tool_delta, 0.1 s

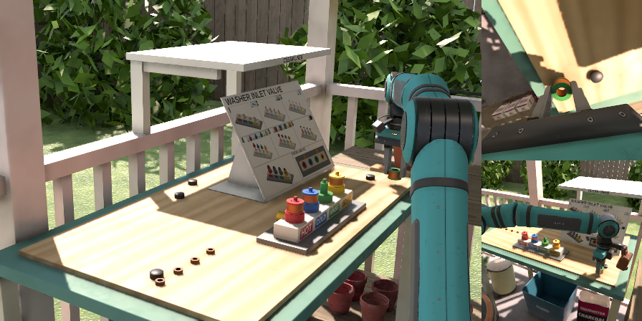R 426 467 1566, 0 100 -1, -77 0 64, 35. Base. Camera 517, 1 27 96, 100 -2 0

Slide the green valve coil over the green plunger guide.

R533500453499500500497 B500500500
